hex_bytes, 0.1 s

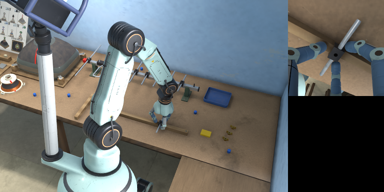R 88 1161 1074, -7 100 3, 93 7 -37, 38, tips 0 -27 146, 23 13 146, -24 14 146. Base. Camera 1915, 0 68 74, 100 0 0

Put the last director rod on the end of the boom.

800800800800800800BD08008008007F37FA8008107F97F6800800800
